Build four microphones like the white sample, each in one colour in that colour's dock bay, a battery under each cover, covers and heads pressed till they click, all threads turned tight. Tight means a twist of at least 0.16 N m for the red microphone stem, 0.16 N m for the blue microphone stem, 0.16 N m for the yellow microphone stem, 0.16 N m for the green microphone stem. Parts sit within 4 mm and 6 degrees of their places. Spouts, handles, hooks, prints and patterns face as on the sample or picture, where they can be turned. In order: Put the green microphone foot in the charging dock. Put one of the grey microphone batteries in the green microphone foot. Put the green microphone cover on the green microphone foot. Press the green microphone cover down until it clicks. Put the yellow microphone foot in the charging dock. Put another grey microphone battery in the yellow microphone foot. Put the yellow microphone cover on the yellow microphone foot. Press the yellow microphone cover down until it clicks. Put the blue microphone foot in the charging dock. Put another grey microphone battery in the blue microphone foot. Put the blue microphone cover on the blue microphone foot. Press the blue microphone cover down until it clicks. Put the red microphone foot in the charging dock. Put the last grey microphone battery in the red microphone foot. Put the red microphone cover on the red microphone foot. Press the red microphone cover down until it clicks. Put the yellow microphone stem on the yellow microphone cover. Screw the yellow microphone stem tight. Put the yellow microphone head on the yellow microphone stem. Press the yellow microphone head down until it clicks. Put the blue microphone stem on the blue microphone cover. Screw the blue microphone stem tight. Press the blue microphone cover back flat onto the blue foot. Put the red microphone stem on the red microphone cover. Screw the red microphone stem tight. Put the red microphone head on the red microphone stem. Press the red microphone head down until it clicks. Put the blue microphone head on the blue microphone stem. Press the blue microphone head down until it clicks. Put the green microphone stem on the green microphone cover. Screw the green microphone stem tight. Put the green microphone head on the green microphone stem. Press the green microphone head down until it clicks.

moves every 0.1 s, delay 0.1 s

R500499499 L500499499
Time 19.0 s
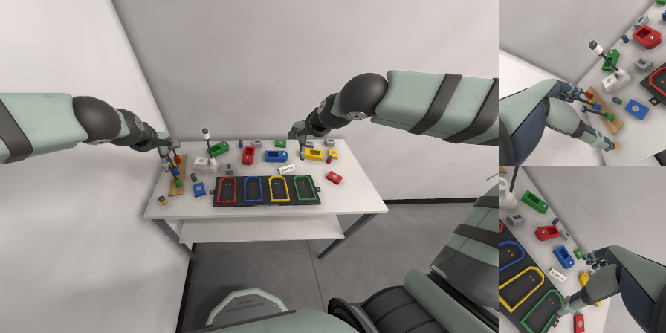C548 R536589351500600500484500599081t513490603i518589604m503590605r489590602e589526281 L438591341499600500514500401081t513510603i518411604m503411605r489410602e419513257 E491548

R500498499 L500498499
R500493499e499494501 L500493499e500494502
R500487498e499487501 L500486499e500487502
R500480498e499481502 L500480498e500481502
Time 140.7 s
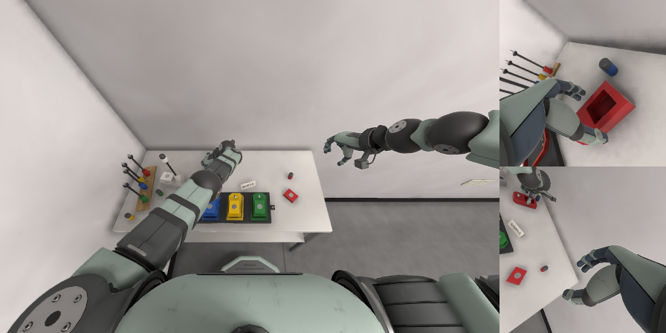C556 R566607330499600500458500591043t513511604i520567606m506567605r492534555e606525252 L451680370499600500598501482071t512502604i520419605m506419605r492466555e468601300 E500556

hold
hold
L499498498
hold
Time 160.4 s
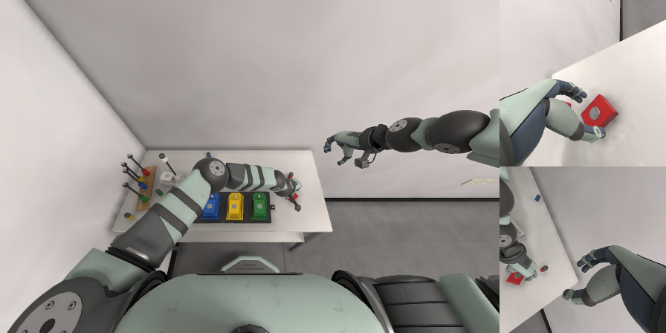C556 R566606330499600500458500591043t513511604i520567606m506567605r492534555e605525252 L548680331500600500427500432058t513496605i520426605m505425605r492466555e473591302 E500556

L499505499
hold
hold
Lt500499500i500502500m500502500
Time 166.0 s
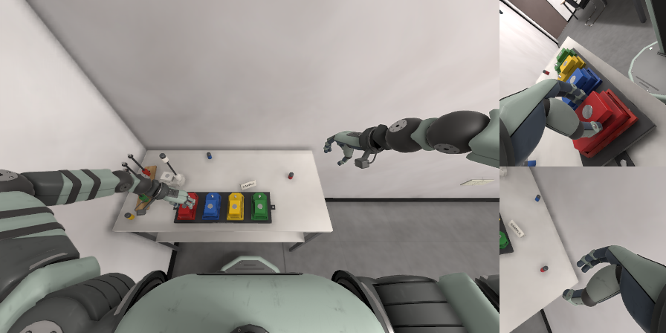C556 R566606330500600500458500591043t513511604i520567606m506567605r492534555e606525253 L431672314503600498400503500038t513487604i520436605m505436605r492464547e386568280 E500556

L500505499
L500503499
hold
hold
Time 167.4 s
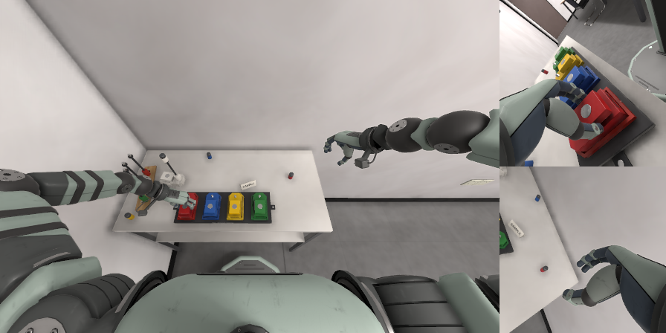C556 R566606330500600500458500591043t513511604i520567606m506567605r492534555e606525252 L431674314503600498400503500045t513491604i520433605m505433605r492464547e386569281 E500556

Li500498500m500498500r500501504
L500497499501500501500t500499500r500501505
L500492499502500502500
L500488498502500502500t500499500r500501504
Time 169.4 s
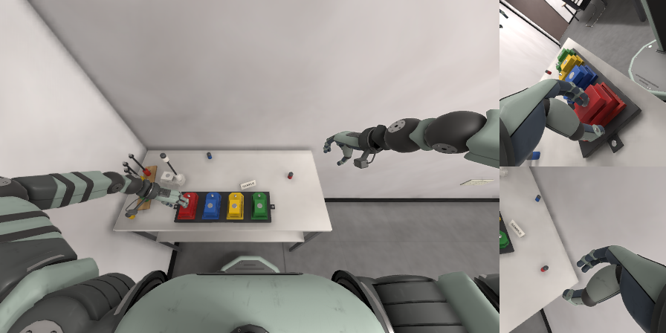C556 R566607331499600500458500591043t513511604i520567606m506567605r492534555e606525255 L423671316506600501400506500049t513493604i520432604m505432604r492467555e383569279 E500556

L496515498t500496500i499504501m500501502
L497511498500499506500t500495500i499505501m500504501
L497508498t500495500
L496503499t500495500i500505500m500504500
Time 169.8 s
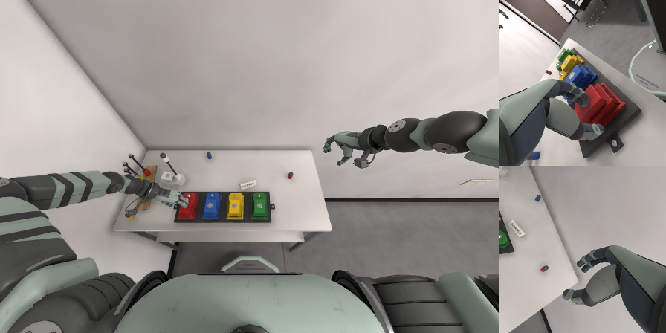C556 R566607331499600500458500591043t513511604i520567606m506567605r492534555e606525255 L423671316505600501400505500045t513490604i520433605m506433605r492467555e383569278 E500556

L495497499500497504500t500495500m500504500
L496490499500493503500i499503500m500502500
L498480498500485502500t501479495i499511498m499510497r500499498
L499472498500475501500t503463486i498519495m499518494r500500497
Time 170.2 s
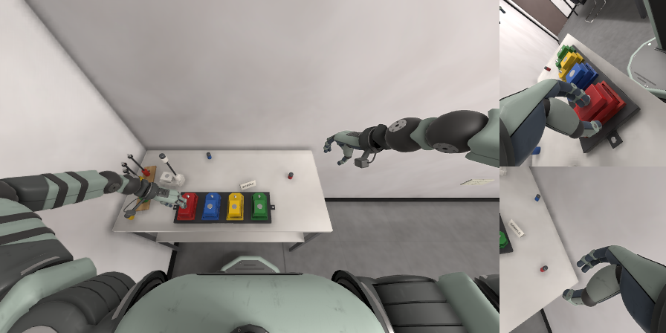C556 R566606331500600500458500591043t513511604i520567606m506567605r492534555e606525252 L422669314502600501400502496036t513485605i520436605m506437605r492467555e382566274 E500556

L498467500500467501500t499502500i500500501m500500501r500500501e477502448
L495464502500463501500i501493502r500500502
L492464505500462500500r500500502
L489466508500461500500
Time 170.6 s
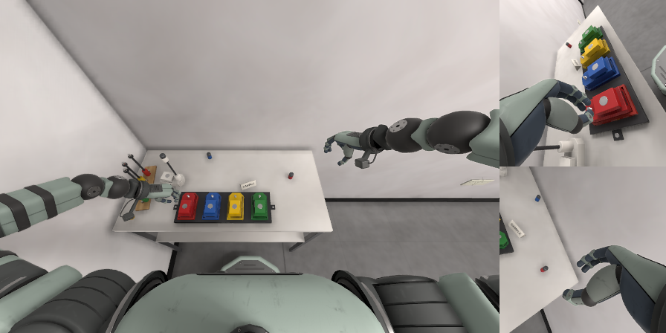C556 R566606330500600500458500591043t513511604i520567606m506567605r492534555e606525253 L421656315500600501411500455018t513473602i520442605m505442604r492466555e374567255 E500556

L485469510500461500500t500504501
L481472512500461500500
L478476514500461500500
L475479516500461501500
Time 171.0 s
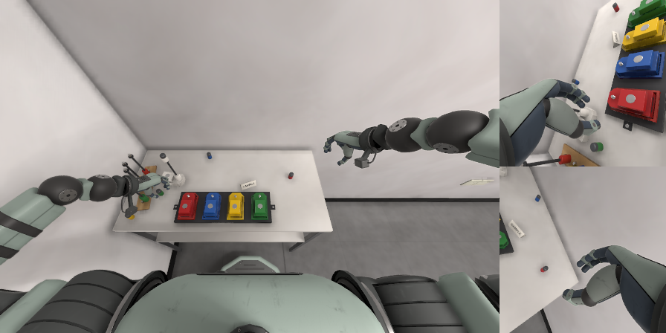C556 R566606331500600500458500591043t513511604i520567606m506567605r492534555e606525253 L415643320499600501448501414033t512484604i520438606m505438605r492466556e372581239 E500556

L472484517499460501500
L471488518500460500500
L471492518500460500500
L470494519500461500500
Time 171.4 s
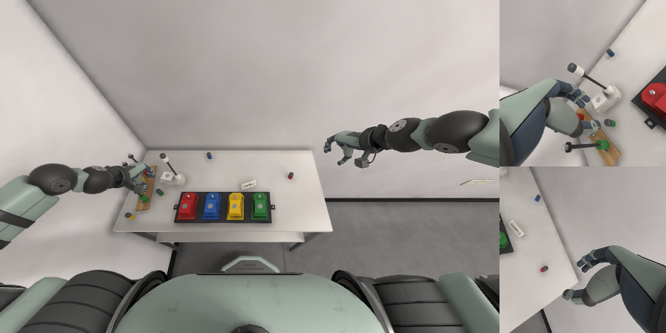C556 R566606331500600500458500591043t513511604i520567606m506567605r492534555e606525253 L404636327499600501503501400033t512484605i520438606m505438605r492466556e372573244 E500556

L470494519500461500500
L470495519500460500500e521464548
L470495520501460501500
L470497519501460501500
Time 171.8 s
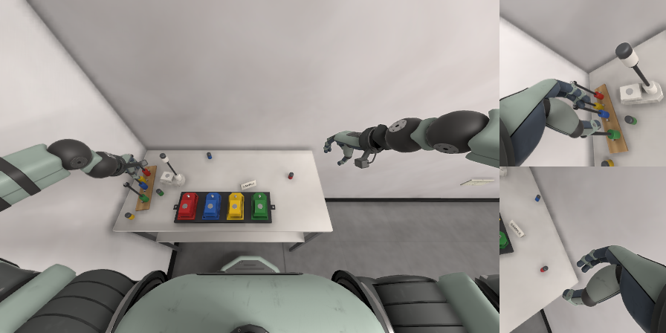C556 R566606331500600500458500591043t513511604i520567606m506567605r492534555e606525253 L391634335499600499555500417033t512484605i520438606m505438605r492466556e378556261 E500556

L470496519501460500500
L469497519500460500500
L470499519500462500500
L472502517500464500500e540512546
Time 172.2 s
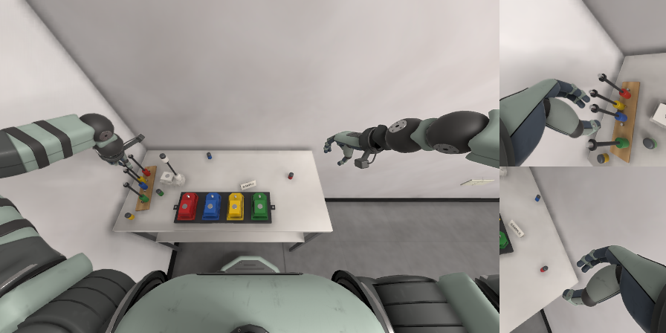C556 R566607330500600500458500591043t513511604i520567606m506567605r492534555e606525253 L378633344499600499592500460033t512484605i520438606m505438605r492466556e390551280 E500556

L475503515500467501500e544518544
L480505512500472501500e544525539
L487506508501479501500e536528529
Le519518515
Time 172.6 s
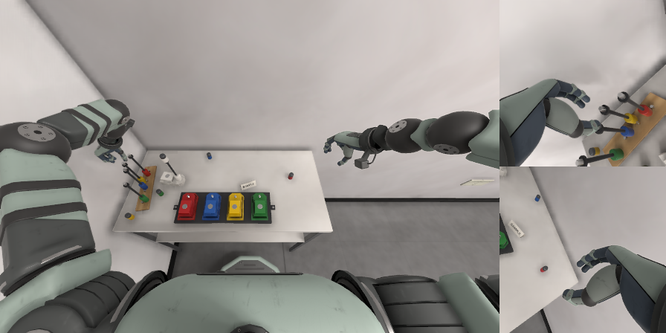C556 R566607330500600500458500591043t513511604i520567606m506567605r492534555e606525252 L367636350500600497600500506033t512484605i520438606m505438605r492466556e407558297 E500556

L498500499
hold
hold
L500499499
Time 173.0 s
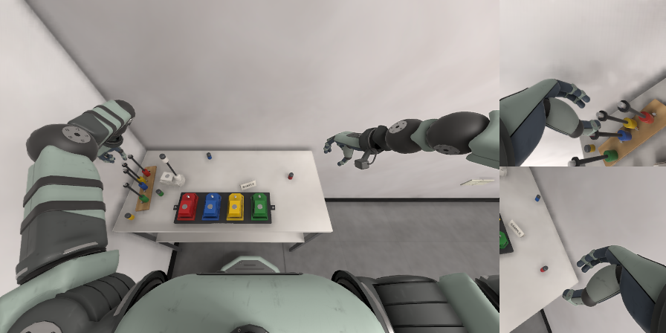C556 R566607330500600500458500591043t513511604i520567606m506567605r492534555e606525252 L366637351500600498599500515033t512484605i520438606m505438605r492466556e411561301 E500556

hold
L501507499501499500500
L501517497
L501523496
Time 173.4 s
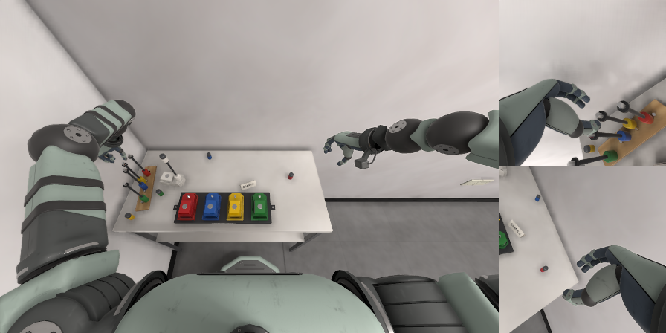C556 R566607330500600500458500591043t513511604i520567606m506567605r492534555e606525252 L366638351500600498599500516033t512484605i520438606m505438605r492466556e411562301 E500556

L500523498
L500515499
L500506499
hold
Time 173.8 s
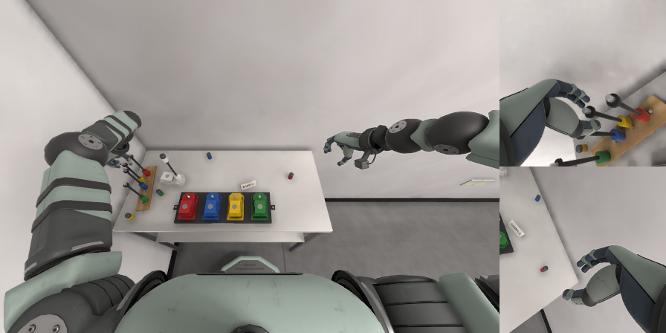C556 R566607330500600500458500591043t513511604i520567606m506567605r492534555e607525252 L366647351500600499599500516033t512484605i520438606m505438605r492466556e412568302 E500556

hold
hold
hold
L500499497
L500499496
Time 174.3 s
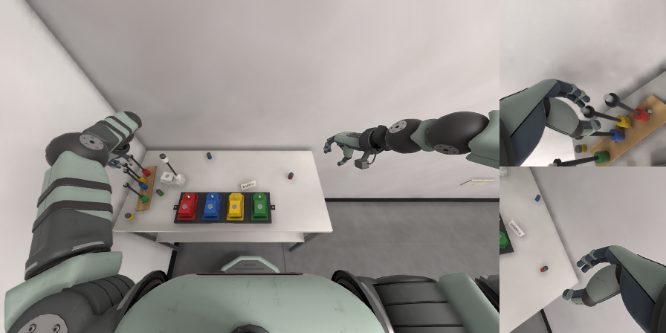C556 R566607330500600500458500591043t513511604i520567606m506567605r492534555e606525252 L366647351500600499599500516033t512484605i520438606m505438605r492466556e412568302 E500556

hold
L500499498
hold
hold
Lt500496500i500504500m500503500
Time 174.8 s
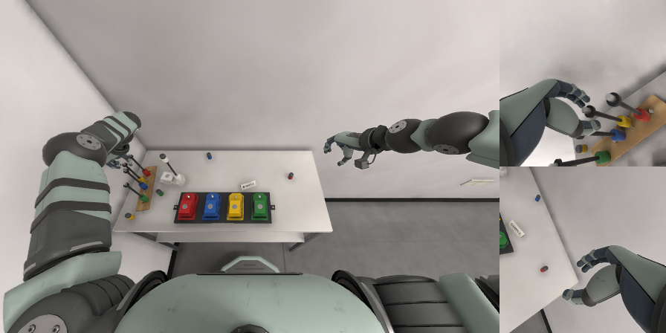C556 R566607330500600500458500591043t513511604i520567606m506567605r492534555e606525252 L366647351500600499599500516033t512484605i520438606m505438605r492466556e411568302 E500556

Lt500493500i500506500m500506500
Li500506500
Lt500494500i500506500m500506500
Lt500495500i500506500m500506500
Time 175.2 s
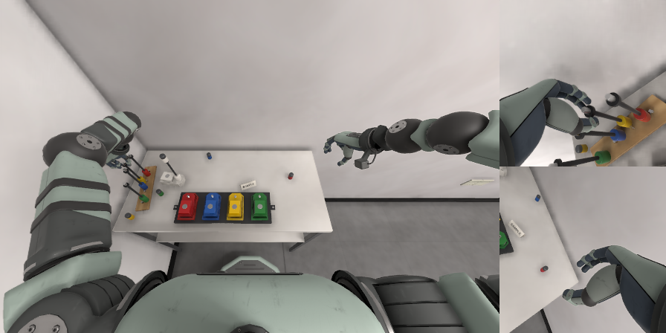C556 R566607330500600500458500591043t513511604i520567606m506567605r492534555e606525252 L366647351500600499599500516022t512478605i520443606m505443606r492466556e411568302 E500556

Lt500496500i500506500m500506500
Lt500495500i500507500m500506500
Lt500500499i499501499m500506499
Lt501495499i499503499m500502499
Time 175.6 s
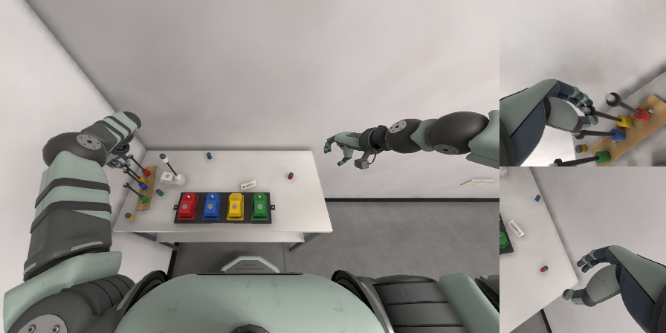C556 R566607330500600500458500591043t513511604i520567606m506567605r492534555e606525252 L366647351500600499599500516014t512476605i521449606m505449606r492466556e411568302 E500556

Lt501490497i499504498m500502498r500500499
Lt502486496i499506498m500503498r500500497
Lt501489497m500503498
L500496498
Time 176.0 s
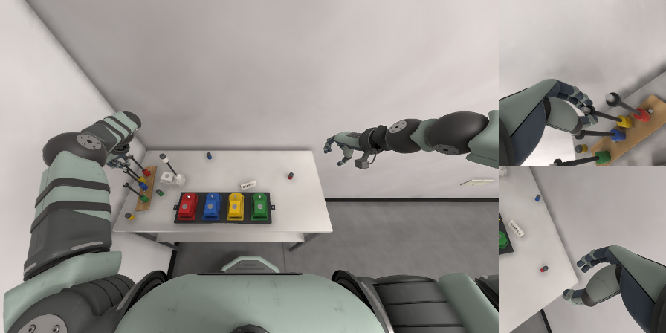C556 R566607330500600500458500591043t513511604i520567606m506567605r492534555e606525252 L366647351500600499599500516013t512474604i520448606m506449605r492466554e411568301 E500556

L500489498r500500498
L503480497500498500500m499504498r500500498
L510473495500492500500r500500498
L522470493500484500500r500500498e521486507
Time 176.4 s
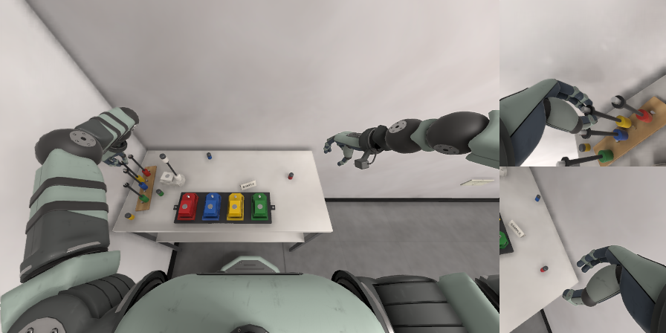C556 R566607330500600500458500591043t513511604i520567606m506567605r492534555e607525252 L367642350500600499598500518013t512474604i520448606m505449605r492466551e411565301 E500556

L538472489500476500500t501489497i499507498r500500498e533487512
L550475485500471500500t501487497m500505499r500500498e539488513
L555480483500469500500r500499498e541491512
L556483481500468500500m500505498e543491510
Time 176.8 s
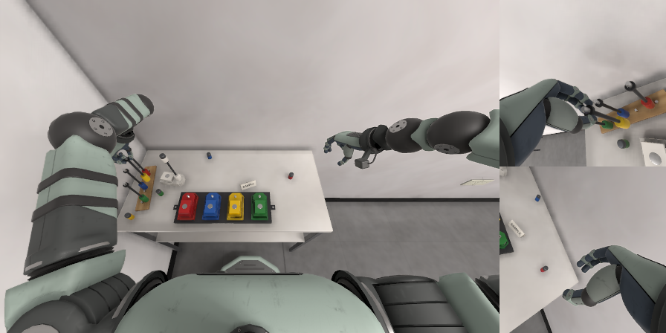C556 R566606330500600500458500591043t513511604i520567606m506567605r492534555e606525252 L382631346500600499586501551013t512474605i521448606m505449605r492466549e421558304 E500556

L556486481500468500500t502488496i498508497e544492508
L556486480500468500500e541492505
L557487481500468499500r500499499e537493502
L557489481500468499500e533492500
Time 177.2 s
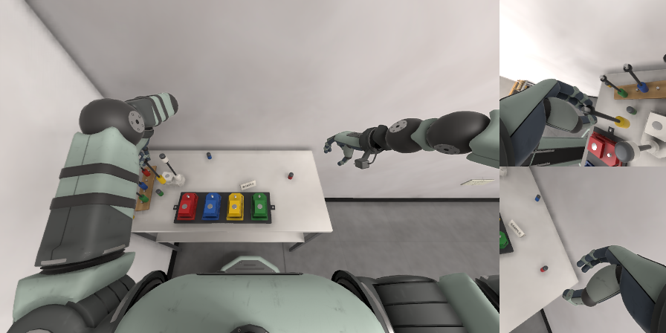C556 R566607330500600500458500591043t513511604i520567606m506567605r492534555e606525252 L405625339499600499555501584012t512474605i520449605m505450605r492465548e437553307 E500556

L556492481499468499500e526489497
L551495482499471499500e512487495
L540503484499476499500e496490496
L527508488500483499500e488495499
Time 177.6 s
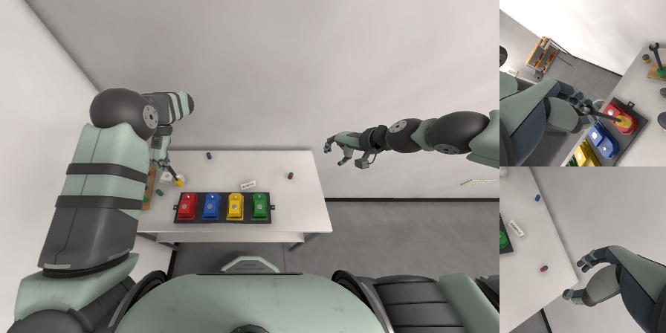C556 R566607330499600500458500591043t513511604i520567606m506567605r492534555e606525252 L426622332499600499515501599012t512474605i520449605m505450605r492464547e446547306 E500556

L512506494500491499500
hold
hold
hold
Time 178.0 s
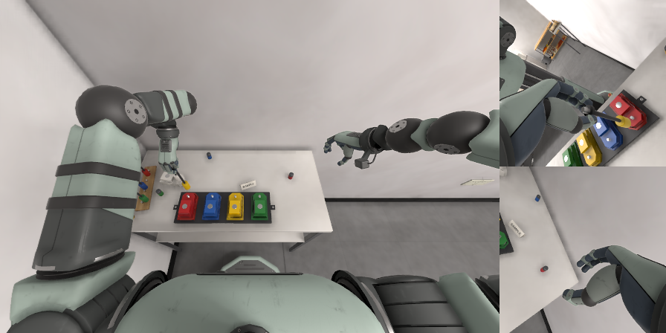C556 R566607330500600500458500591043t513511604i520567606m506567605r492534555e606525252 L432623331499600499504501600012t512474604i520449605m505450605r492464547e443546305 E500556

B500500497
B498500485
B495499467
B492499450
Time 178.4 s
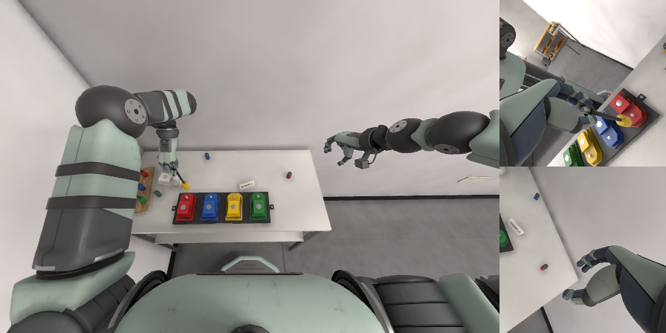C557 R566607330500600500458500591043t513511604i520567606m506567605r492534555e606525253 L432624331500600499504501600012t512474605i520449605m505450605r492464547e442546304 E500556

B490498440
B490498437
B491498443
B493499456
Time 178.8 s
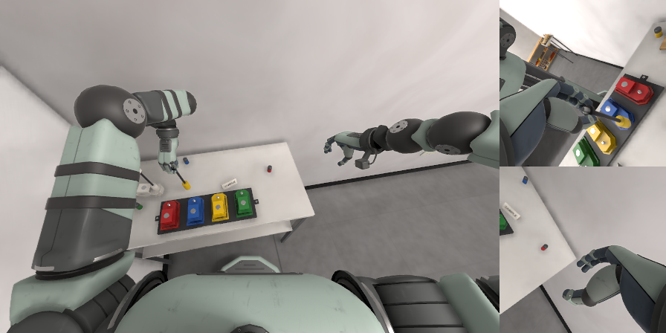C556 R566606330499600500458500591043t513511604i520567606m506567605r492534555e605525255 L431623331500600499504501600012t512474605i520449605m505450605r492464547e440546304 E500556

B496500475
hold
L497501499
hold
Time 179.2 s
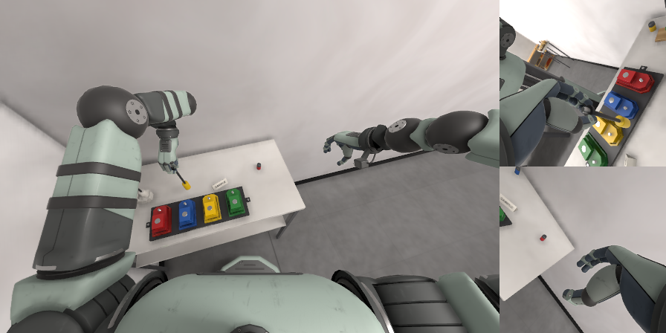C556 R566607331499600500458500591043t513511604i520567606m506567605r492534555e606525253 L431624331500600499504501600012t512474604i520449605m505450605r492464547e443546306 E500556

hold
hold
hold
hold
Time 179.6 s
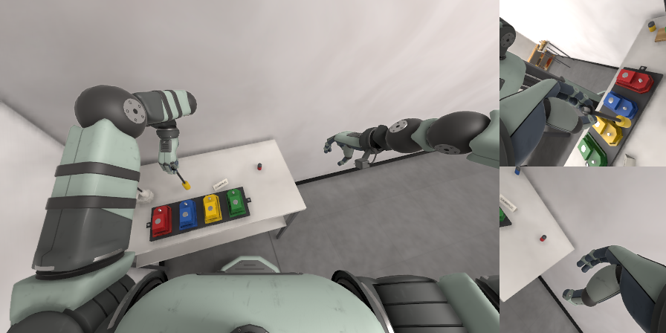C556 R566607330499600500458500591043t513511604i520567606m506567605r492534555e606525252 L432623331500600499504501600012t512474605i520449605m505450605r492464547e442546305 E500556

hold
hold
L512503494500493500500
L526507489500486500500
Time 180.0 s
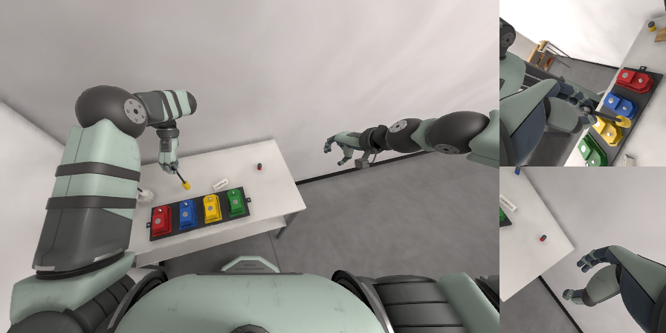C556 R566607330500600500458500591043t513511604i520567606m506567605r492534555e606525252 L432624331500600499503501600012t512474605i520449605m505450605r492464547e443546305 E500556

L539511485500479500500
L544514483500475500500e456509495
L538517486500475500500e460514495
L527520490500480499500e471516497
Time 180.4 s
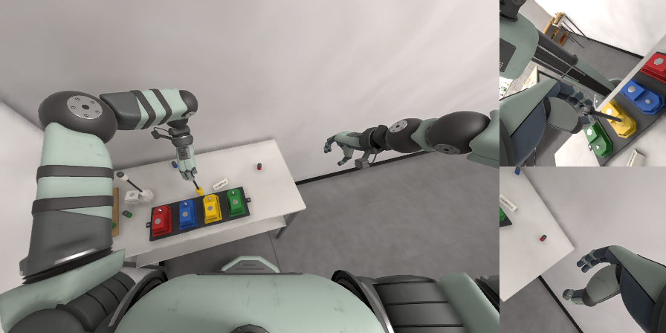C556 R566606330499600500458500591043t513511604i520567606m506567605r492534555e606525252 L448628326499600500474500597012t512474605i520449605m505450605r492464547e429547304 E500556

L514515495500488499500e484512499
L505506498
hold
L500499498
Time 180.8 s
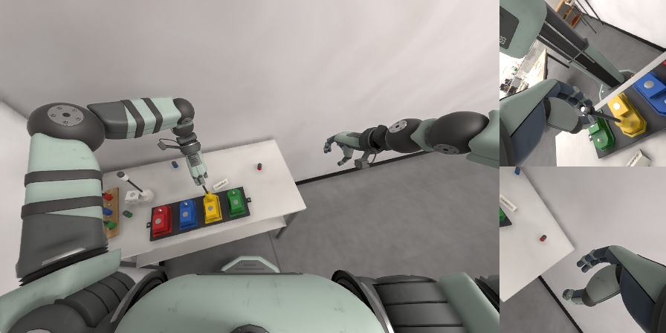C556 R566607330500600500458500591043t513511604i520567606m506567605r492534555e606525252 L454634324500600500460500592012t512474605i520449605m505450605r492464547e421552303 E500556

hold
L500501498500499501500
L501504499500499502500
L501506499
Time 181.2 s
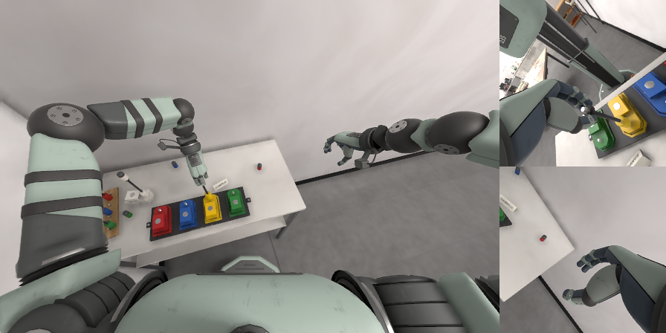C556 R566607330500600500458500591043t513511604i520567606m506567605r492534555e606525252 L454634324499600500460500591012t512474605i520449605m505450605r492464547e420552303 E500556

L500507499500500501500
L499507498
L499506498
hold
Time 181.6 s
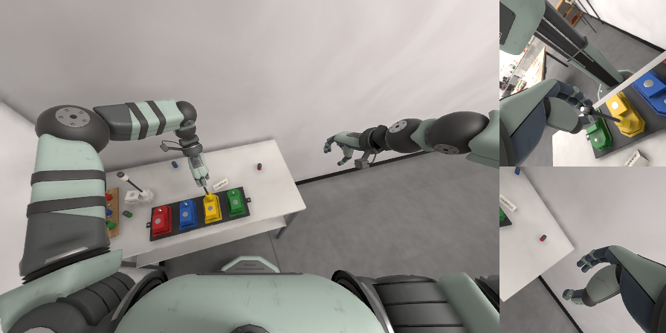C556 R566607330499600500458500591043t513511604i520567606m506567605r492534555e606525252 L454636324498600500459499591012t512474604i520449605m505450605r492464547e421554304 E500556

L498505499i499507498m500503499
L498505499
hold
hold
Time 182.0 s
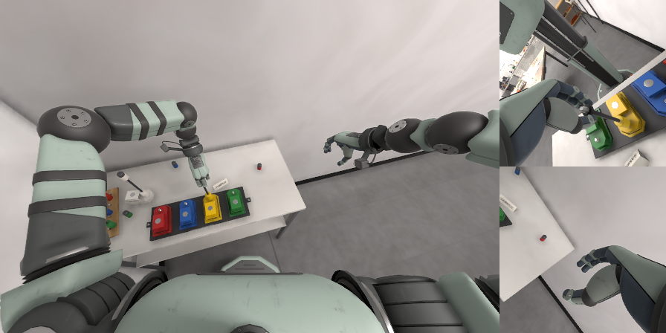C556 R566607330499600500458500591043t513511604i520567606m506567605r492534555e606525253 L454637324498600500459499591010t512472604i521450605m505451605r492464547e421554304 E500556

L499496498t501492498m500503499
L499491497t501496499
L500491498t500498500m500501500
Li499504499
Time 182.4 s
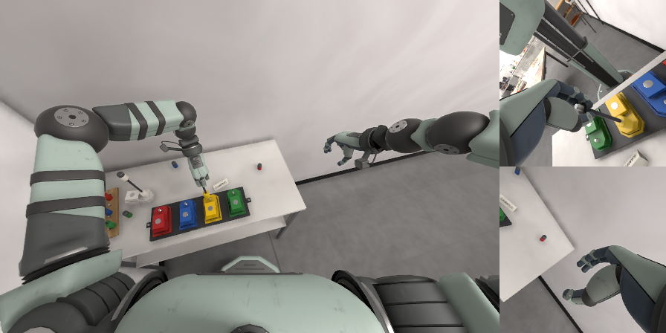C556 R566607330500600500458500591043t513511604i520567606m506567605r492534555e606525252 L454636324498600500459499591003t512468603i520452605m505453604r492464547e421554303 E500556

Lt501497499m500501500
L499500499t501495499
hold
hold
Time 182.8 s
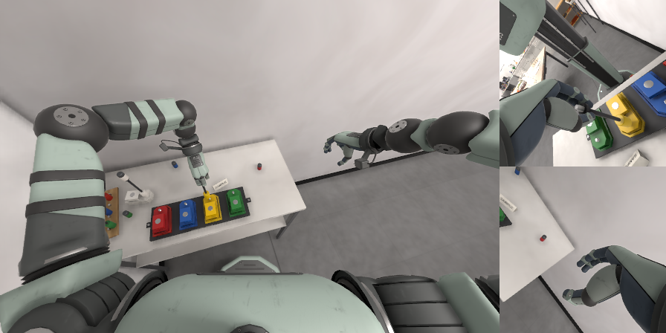C556 R566607330499600500458500591043t513511604i520567606m506567605r492534555e606525252 L454636324498600500459499591004t512469604i520452605m505454604r492464547e421553303 E500556

L497502499502500497500i499504499m500502499
L495505500503500495500
L495506500
L497504500
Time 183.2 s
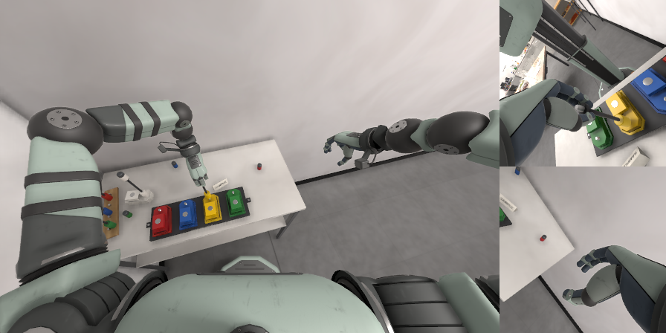C556 R566607330499600500458500591043t513511604i520567606m506567605r492534555e606525252 L453637325502600502459499591004t512469604i520452605m505454604r492464547e418554303 E500556

L499504499
L500505499
L500505498
L499506498t501495498i499504499
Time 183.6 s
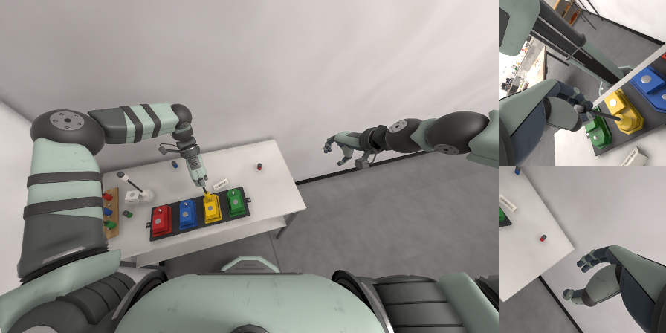C556 R566607330499600500458500591043t513511604i520567606m506567605r492534555e606525252 L453639325502600502459499591002t512469604i520453605m505455603r492464547e418555303 E500556

Lt501495498m500502499
Lt501494498
Lt501493498i500504499m500503499
hold
Lt501494498
Li499505498
